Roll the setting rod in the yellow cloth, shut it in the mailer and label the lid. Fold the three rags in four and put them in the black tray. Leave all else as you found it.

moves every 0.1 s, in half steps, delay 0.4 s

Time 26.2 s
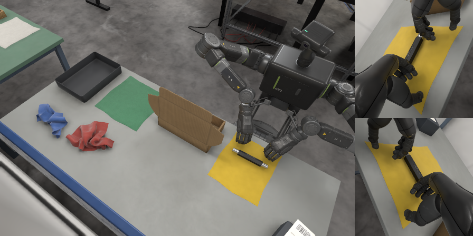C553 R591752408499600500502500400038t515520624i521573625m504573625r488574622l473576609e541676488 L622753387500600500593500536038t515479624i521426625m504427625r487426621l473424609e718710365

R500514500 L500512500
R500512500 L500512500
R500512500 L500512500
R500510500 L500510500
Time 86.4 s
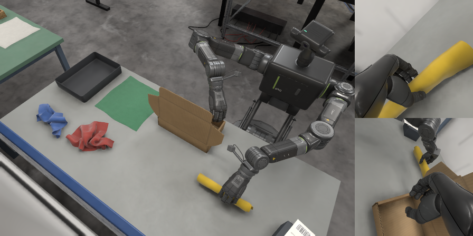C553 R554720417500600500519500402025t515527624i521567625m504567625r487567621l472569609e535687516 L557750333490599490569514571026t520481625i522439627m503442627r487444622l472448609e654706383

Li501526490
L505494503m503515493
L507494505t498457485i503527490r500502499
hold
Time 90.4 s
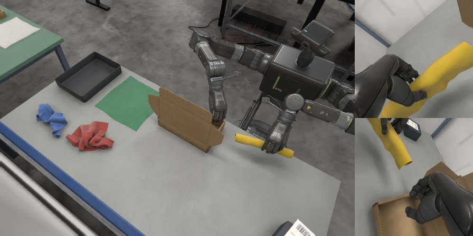C553 R554720417500600500519500402025t515527624i521567625m504567625r487567621l472569609e535687515 L603723377494599489548512587025t522482626i524441627m503443628r487445621l472451610e691679372

hold
B500498500
B500492500
B500483500
B499473499
B499463499
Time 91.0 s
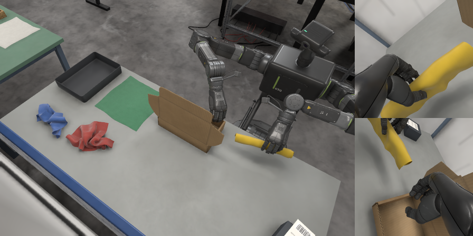C553 R554720417500600500519500402025t515527624i521567625m504567625r487567621l472569609e535687515 L603723377494599489548512587025t522482626i524441627m503443628r487445621l472451610e691679372

L494494508 B499454499
B499447499
B499443499
B499439498
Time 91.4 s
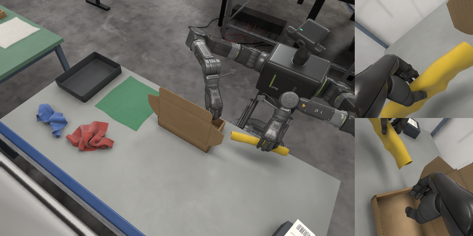C553 R548720421500600500519500402025t515527624i521567625m504567625r487567621l472569609e530687519 L596723381494599489548512587025t522482626i524441627m503443628r487445621l472451610e685679375

B499436498
B499435499
B499436499
B499439499
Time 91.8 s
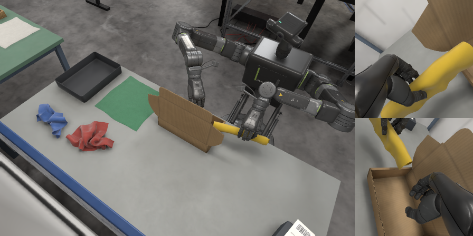C553 R528720435500600500519500402025t515527624i521567625m504567625r487567621l472569609e513687532 L577723395494599489549512587025t522482626i524441627m503443628r487445621l472451610e667679387

B499442498
B499448499
B499455499
B499464499
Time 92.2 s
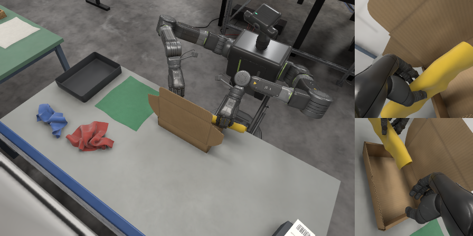C553 R505720451500600500518500402025t515527624i521567625m504567625r487567621l472569609e491687547 L554723411494599489549512586025t522482626i524441627m503443628r487445621l472451610e645679402

B499473499
B500482500
hold
hold
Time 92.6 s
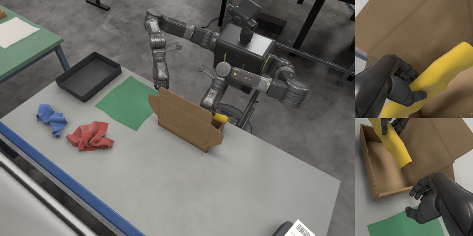C553 R488720464500600500518500402025t515527624i521567625m504567625r487567621l472569609e472687561 L536723423494599489549512586025t522482626i524441627m503443628r487445621l472451610e627679415

hold
hold
hold
hold
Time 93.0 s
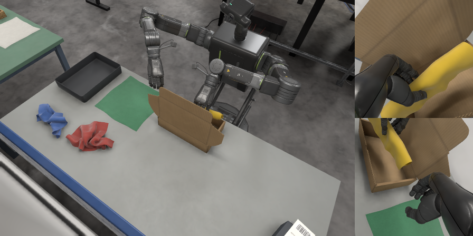C553 R483720467500600500518500402025t515527624i521567625m504567625r487567621l472569609e466687565 L531723426494599489549512586025t522482626i524441627m503443628r487445621l472451610e620679420

hold
hold
hold
hold
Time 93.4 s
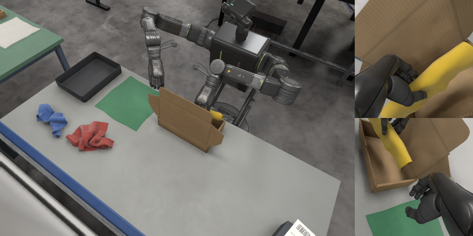C553 R483720467500600500518500402025t515527624i521567625m504567625r487567621l472569609e466687566 L532723426494599489549512586025t522482626i524441627m503443628r487445621l472451610e620679420

hold
L494504500
L486514493500498500500
L478526490
